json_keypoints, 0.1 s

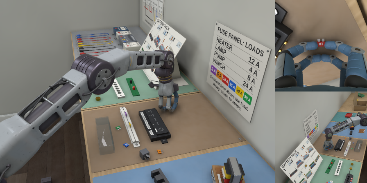R 980 -402 0, -3 -20 -98, 97 -24 2, 14, tips 18 -14 129, 18 16 129, -18 6 130, -18 -6 130. Base. Camera 13 -491 681, 83 21 -52, 24 -97 -1
{"arm": {"points": [984.0, -378.1, 117.6, 964.0, -397.7, -0.4, 996.9, -406.0, 0.3], "thumb": [18.5, -14.4, 128.7], "index": [18.4, 15.5, 129.2], "middle": [-18.4, 6.1, 130.0], "ring": [-18.4, -6.2, 129.8]}, "base": [0.0, 0.0, 0.000]}

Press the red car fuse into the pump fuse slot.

{"arm": {"points": [983.5, -378.1, 110.4, 964.1, -399.5, -7.2, 996.2, -406.0, -6.7], "thumb": [18.5, -15.4, 128.7], "index": [18.4, 14.5, 129.2], "middle": [-18.4, 7.1, 130.0], "ring": [-18.4, -7.2, 129.8]}, "base": [0.0, -0.1, 0.000]}
